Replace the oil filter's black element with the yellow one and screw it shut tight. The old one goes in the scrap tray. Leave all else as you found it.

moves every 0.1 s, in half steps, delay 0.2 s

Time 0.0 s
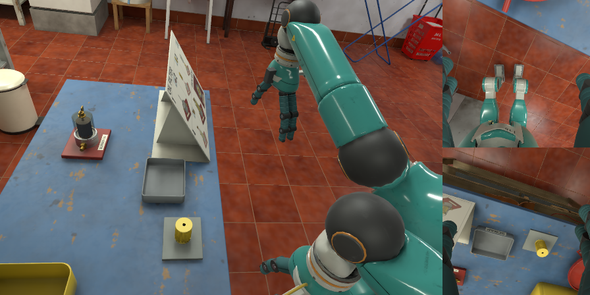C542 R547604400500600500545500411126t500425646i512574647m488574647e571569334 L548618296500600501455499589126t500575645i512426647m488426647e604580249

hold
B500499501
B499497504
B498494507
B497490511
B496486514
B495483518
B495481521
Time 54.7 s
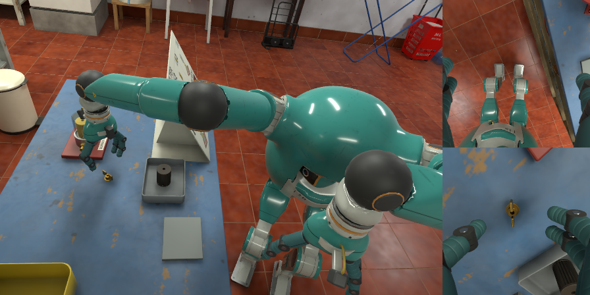C542 R443659400500600500554500584065t500458645i512541647m488540646e505579365 L558618313500600501405499532126t500575645i512426647m488426647e631580318

hold
hold
R499506499t500505500i500495500m500495500
R497514497500502500500
R497516497t500505500i500495500m500495500
R499514499t500505500i500495500m500495500
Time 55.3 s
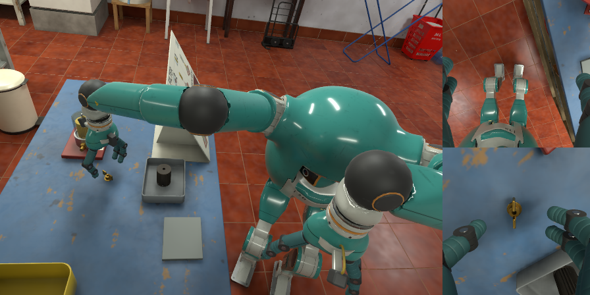C542 R444663399500600500550500586063t500459645i512540647m488539646e505580364 L558618313500600501405499532126t500575645i512426647m488426647e631580318

R500512500t500505500i500495500m500495500
R500512500t500504500i500495500m500495500
R500512500t500504500i500495500m500495500
R500512500t500504500i500495500m500495500
R500512500t500504500i500495500m500495500
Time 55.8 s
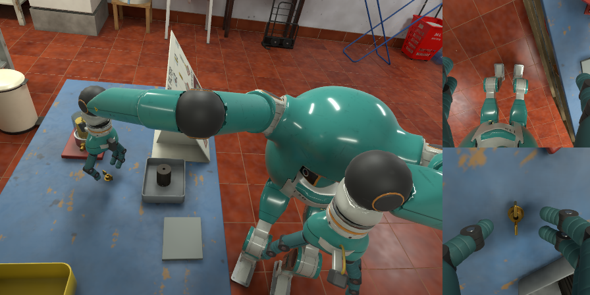C542 R443666398500600500551500586048t500467645i512532647m488532647e504582364 L558618313500600501405499532126t500575645i512426647m488426647e631580318

R500510500t500504500i500495500m500495500
R500506500t500504500i500495500m500495500
Rt500504500i500495500m500495500
Rt500504500i500495500m500495500
Rt500504500i500495500m500495500
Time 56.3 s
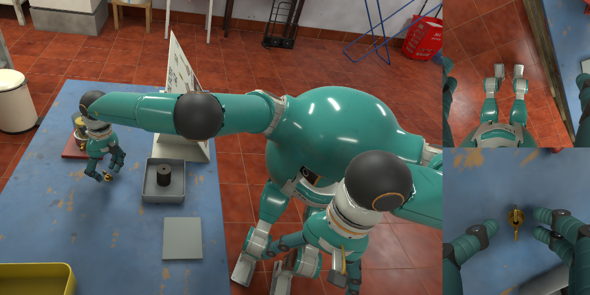C542 R443669398500600500551500586035t500473645i512525647m488525646e503583364 L558618313500600501405499532126t500575645i512426647m488426647e631580318

Rt500504500i500495500m500495500
Rt500504500i500495500m500495500
Rt500504500i500495500m500495500
Rt500504500i500495500m500495500
Rt500504500i500495500m500495500
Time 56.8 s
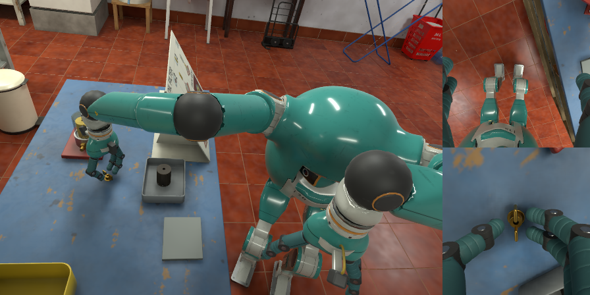C542 R443669398500600500551500586021t500479645i512518647m488517647e503583364 L558618313500600501405499532126t500575645i512426647m488426647e631580318

Rt500504500i500494500m500495500
Rt500504500i500494500m500495500
Rt500504501i500494500m500495500
Rt500504501i500494500m500495500
Rt500505500m500495500
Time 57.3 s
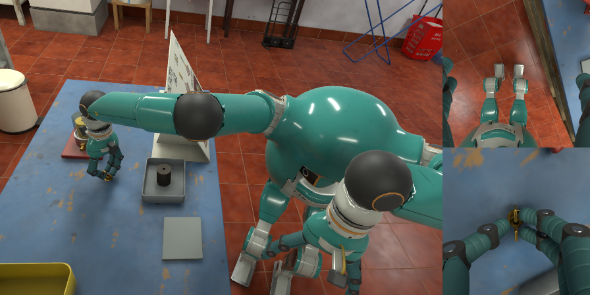C542 R443669398500600500551500586008t500485645i512510647m488510647e503583364 L558618313500600501405499532126t500575645i512426647m488426647e631580318

Rt500506500
R500496500t500503498i500497498m500498498
R500478500t500507496i500493496m500495497
R497454503t500510494i500490495m500492496
R493430510t500511495
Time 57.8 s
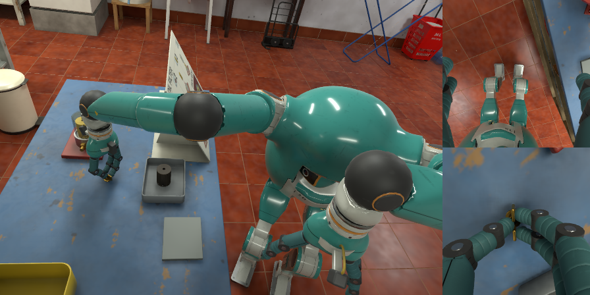C542 R443669398500600500551500586000t500489646i512506648m488506647e504583364 L558618313500600501405499532126t500575645i512426647m488426647e631580318

R488414517
R484408524
R481408529
R477410533
R472416538e474492528
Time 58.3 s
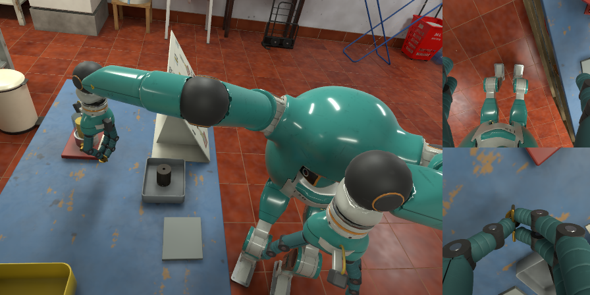C542 R441650401500600500551500586000t500490645i512505647m488505646e505575367 L558618313500600501405499532126t500575645i512426647m488426647e631580318

R464430549e460500536
R452450560
R446472571500502500500e441508563
R443492577e434526564
R446514571500500500500e439532561
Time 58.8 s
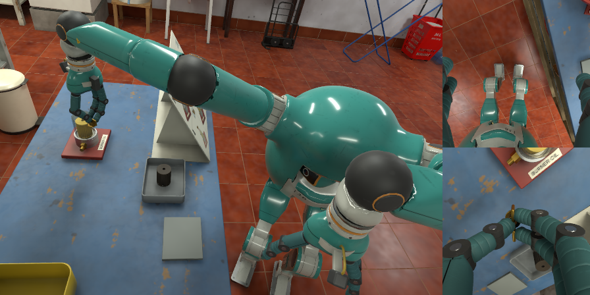C542 R432629413500600500551500586000t500490645i512505647m488505646e497571378 L558618313499600501405499532126t500575645i512426647m488426647e631580318

R452530560e452526557
R467534540
R483532522
R494518508
R499506501
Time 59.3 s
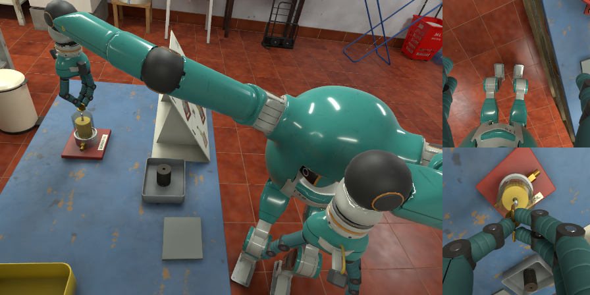C542 R418633430501600500552500586000t500490645i512505647m488505646e483578393 L558618313499600501405499532126t500575645i512426647m488426647e631580318

hold
hold
R500504500
R500508500
R500510500
R500510500
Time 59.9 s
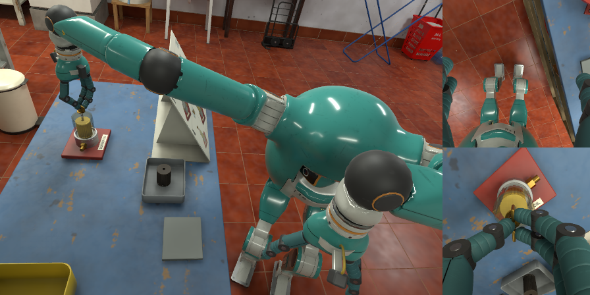C542 R418636431500600500552500586000t500490645i512505647m488505646e482579394 L558618313500600501405499532126t500575645i512426647m488426647e631580318

R500510500
R500508500
R500506500
R500506500500502500500
R499504499500512500500
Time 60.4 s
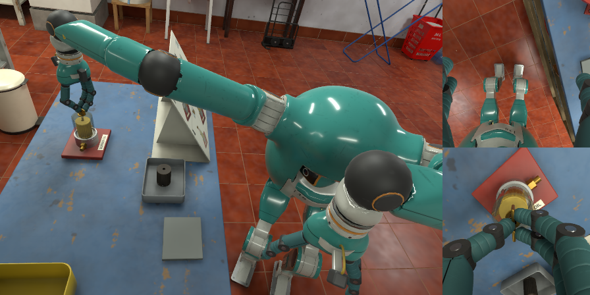C542 R418638431500600500552500586000t500490645i512505647m488505646e482580393 L558618313500600501405499532126t500575645i512426647m488426647e631580318

R500504500500528500500
R501504499500558500500
R501504499500586500500
R501504499500602500500
R501504496500606500500
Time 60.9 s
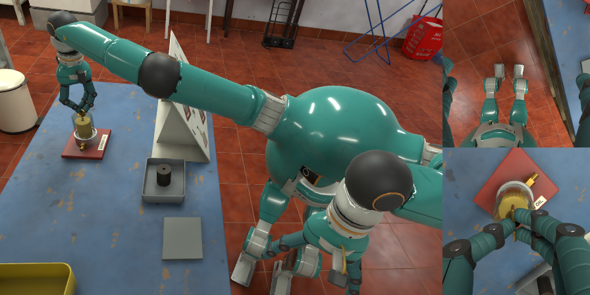C542 R418639431500600500570500572000t500490645i512505646m488505646e481582392 L558618313500600501405499532126t500575645i512426647m488426647e631580318

R501502496499604499500
R500502497499598499500
R500500497500576500500
R500496497500548500500
R500496497500524500500
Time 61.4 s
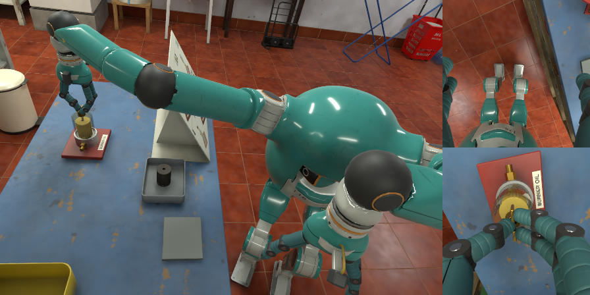C542 R418639431500600500599500486000t500490645i512505646m488505646e480587390 L558618313500600501405499532126t500575645i512426647m488426647e631580318

R501494499
hold
hold
R497498500t500507497i500494498m500494498
R494500500t500503499i500498499m500498499
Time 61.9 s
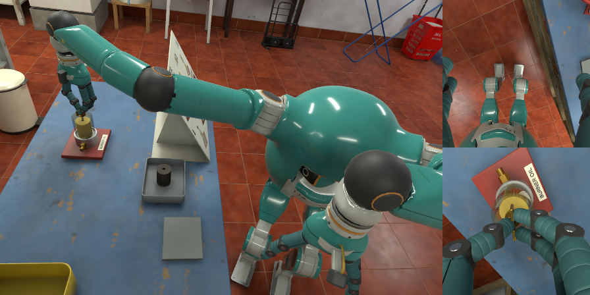C542 R418638431500600500593500464000t500490645i512505646m488505646e480588389 L558618313500600501405499532126t500575645i512426647m488426647e631580318

R494500500t500499500i500501500m500501500
Rt500497500i500502499m500502499
Rt500496500i500502499m500502499
R500502500t500495500i500503499m500503499
R510502499t500488500i500514500m500514500
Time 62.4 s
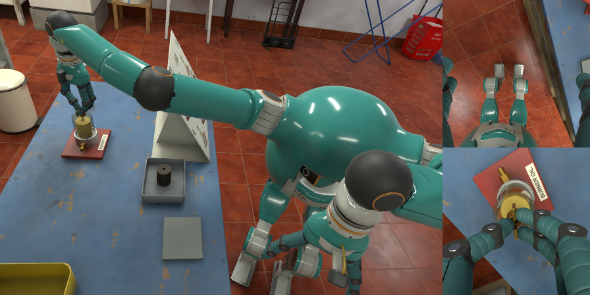C542 R418638430500600500593500464003t500488645i512508647m488509647e479588390 L558618313500600501405499532126t500575645i512426647m488426647e631580318

R521500499t500485500i500520500m500519500
R527500508500496500500t500489500i500516500m500515500
R527500516500494500500i500508500
R529500513500492500500m500502500
R534500503500490500500
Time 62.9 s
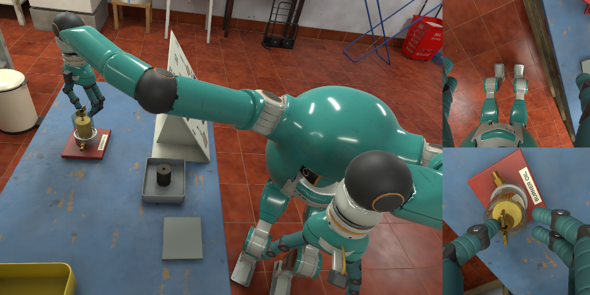C542 R422639431500600500594500466036t500473645i512526646m488526646e481587387 L558618313500600501405499532126t500575645i512426647m488426647e631580318

R534500489500488497500
R527500476500488497500
R513500468500490500500t500504499
R498500463500490500500t500505499
R482500467500488500500
